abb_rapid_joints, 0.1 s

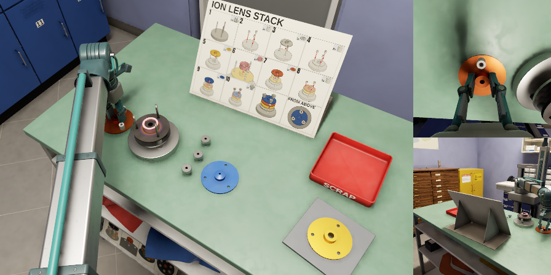R joints -38 93 201 201 0 -93 31, 725 536 25, 0 0 -100, 13 -99 0, 29. Torso joints 574. Camera 273 -124 845, 50 36 -78, 55 -83 -3
MoveAbsJ [-38.5,93.3,201.1,201.1,-0.1,-93.2,30.8], vmax, fine, tool0;
g_MoveTo 29.4;
Set_torso [573.7];

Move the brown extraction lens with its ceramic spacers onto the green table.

MoveAbsJ [-38.5,93.1,201.1,201.1,-0.1,-93.0,30.8], vmax, fine, tool0;
g_MoveTo 0.2;
